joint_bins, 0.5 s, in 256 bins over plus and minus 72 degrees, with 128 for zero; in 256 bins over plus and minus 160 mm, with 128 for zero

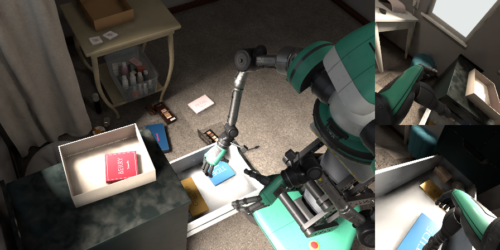R joints 40 63 -98 83 115 19 -34, 343 -325 98, -1 10 -99, 98 22 1, 95, tips 15 -31 112, 21 79 125, 4 79 126, -12 80 122, -26 82 111. L joints 21 14 -38 139 -13 -82 109, 480 -2 561, 50 -72 -48, -75 -64 19, 96, tips 15 12 123, 21 -106 124, 4 -106 125, -13 -107 122, -28 -104 102. Torso joints 157. Camera 940 447 1641, -31 -54 -78, -88 47 2

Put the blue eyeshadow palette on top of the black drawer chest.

128 128 128 128 128 128 128 228 128 128 128 128 122 128 128 122 128 128 122 128 128 132 128 128 128 128 128 128 128 128 255 128 128 128 128 128 128 128 128 128 128 128 128 128 128 128 128
